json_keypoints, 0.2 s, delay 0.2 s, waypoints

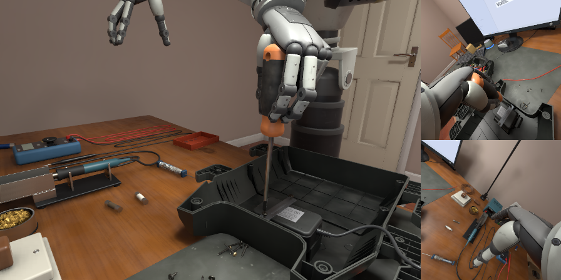R 593 -69 282, 0 0 -100, 100 0 0, 81, tips 13 -10 103, 18 89 104, 3 90 105, -11 90 102, -24 88 86. L 592 242 196, 11 -11 -99, -30 -95 8, 20, tips 12 -24 104, 20 -55 105, 6 -57 104, -9 -36 47, -18 -35 43. Camera 836 427 254, -61 -73 -30, -77 63 1
{"right": {"points": [593.2, -68.8, 401.5, 543.1, -68.7, 281.4, 643.7, -68.8, 281.6], "thumb": [12.5, -10.3, 103.3], "index": [17.8, 89.0, 104.3], "middle": [3.3, 89.6, 105.3], "ring": [-10.6, 89.9, 102.2], "little": [-23.7, 87.8, 85.8]}, "left": {"points": [579.3, 255.1, 314.6, 586.0, 223.0, 197.5, 597.9, 260.6, 194.5], "thumb": [12.1, -23.6, 104.0], "index": [20.1, -54.6, 104.6], "middle": [5.6, -56.8, 104.5], "ring": [-8.8, -35.9, 46.7], "little": [-18.4, -35.3, 43.1]}}

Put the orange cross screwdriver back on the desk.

{"right": {"points": [593.7, -68.6, 399.2, 543.3, -68.4, 279.2, 643.9, -68.6, 279.1]}, "left": {"points": [584.1, 258.6, 312.7, 580.2, 233.1, 194.8, 598.1, 249.9, 193.2], "thumb": [13.6, -43.5, 97.1], "index": [18.9, -47.7, 102.0], "middle": [5.0, -48.9, 100.9], "ring": [-9.0, -36.1, 46.4], "little": [-17.8, -34.4, 43.0]}}
